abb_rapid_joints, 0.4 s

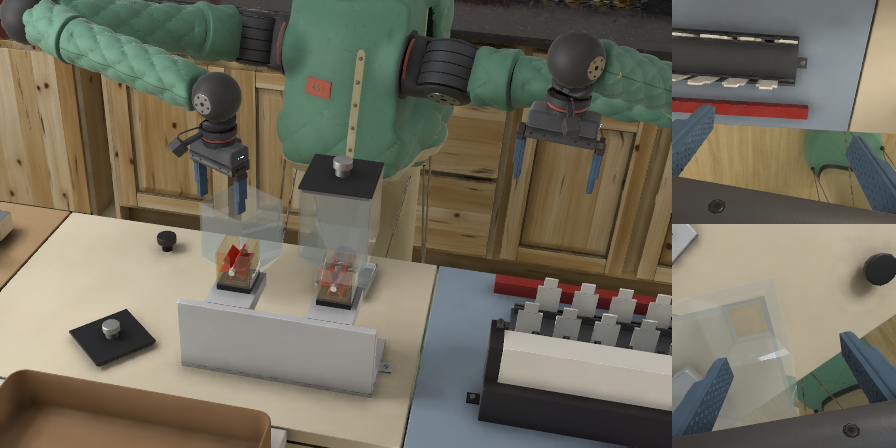R joints 109 36 -99 118 -76 85 -82, 636 -43 161, 0 0 -100, -30 -95 0, 90. L joints 130 82 -103 113 106 -112 34, 573 550 313, 0 0 -100, 0 -100 0, 110. Torso joints 496. Camera 1925 662 1012, -80 -29 -53, -36 93 4
T_ROB_R: MoveAbsJ [108.7,36.2,-98.8,118.0,-75.8,84.8,-82.2], vmax, fine, tool0;
T_ROB_R: g_MoveTo 89.8;
T_ROB_L: MoveAbsJ [130.0,81.8,-103.2,113.1,105.9,-111.7,33.7], vmax, fine, tool0;
T_ROB_L: g_MoveTo 110.0;
Set_torso [496.0];

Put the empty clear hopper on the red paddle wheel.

T_ROB_R: MoveAbsJ [108.1,36.0,-99.1,118.1,-76.4,84.5,-82.1], vmax, fine, tool0;
T_ROB_R: g_MoveTo 73.8;
